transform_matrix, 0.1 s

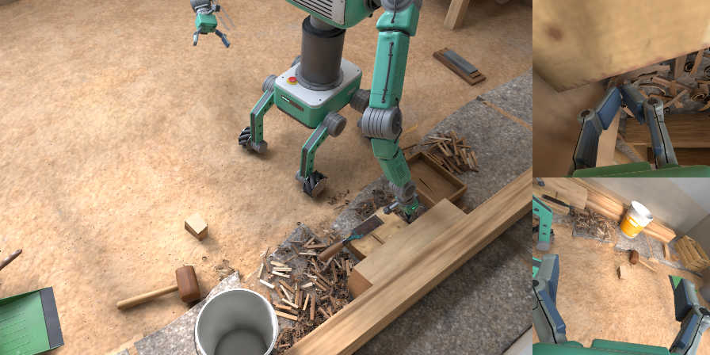R 274 -325 524, 48 82 -31, 86 -38 33, 116. L 102 589 79, -23 27 -94, -31 -93 -19, 3. Base. Camera 1217 881 1613, -44 -43 -78, -69 72 -1
right matrix: -0.154 0.865 0.478 0.274 0.426 -0.379 0.822 -0.325 0.892 0.330 -0.310 0.524; gripper: 0.116
left matrix: 0.923 -0.308 -0.232 0.102 -0.244 -0.932 0.268 0.589 -0.299 -0.191 -0.935 0.079; gripper: 0.003
base: 0.000 0.000 0.000

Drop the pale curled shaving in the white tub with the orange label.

right matrix: -0.154 0.865 0.478 0.274 0.427 -0.378 0.821 -0.325 0.891 0.330 -0.312 0.524
left matrix: 0.960 -0.252 -0.124 0.096 -0.220 -0.949 0.227 0.589 -0.175 -0.190 -0.966 0.105; gripper: 0.000
